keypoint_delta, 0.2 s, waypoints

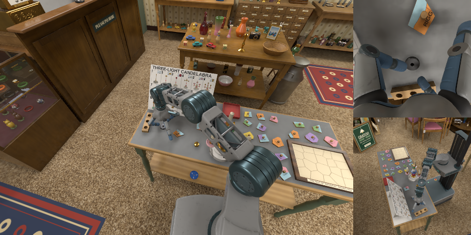R -85 763 582, 1 100 0, -90 0 -43, 39, tips 0 -28 127, 124 0 139, 0 30 130, -123 0 139. Base. Head 8 50. Camera 789, 0 77 64, 100 0 0

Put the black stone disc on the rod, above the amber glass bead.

R501503500502501501493500499t500499500i501500498m500498497r499500498 B500500500 E495500
